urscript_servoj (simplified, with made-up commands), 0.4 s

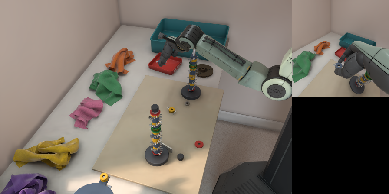R joints 58 10 104 -27 -78 76, 324 -544 225, 35 -29 -89, -63 -78 1, 13, tips 20 32 149, 21 74 150, 8 54 76, -13 52 68. Torso joints 755. Camera 879 333 960, -34 -65 -68, -86 50 -5
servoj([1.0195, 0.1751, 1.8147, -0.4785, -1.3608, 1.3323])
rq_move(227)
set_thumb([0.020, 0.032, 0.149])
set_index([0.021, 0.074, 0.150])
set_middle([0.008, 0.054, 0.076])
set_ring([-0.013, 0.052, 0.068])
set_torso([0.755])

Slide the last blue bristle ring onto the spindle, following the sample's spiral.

servoj([1.0007, 0.1755, 2.0612, -0.6215, -1.6970, 1.4027])
rq_move(255)
set_thumb([0.022, 0.049, 0.145])
set_index([0.023, 0.058, 0.145])
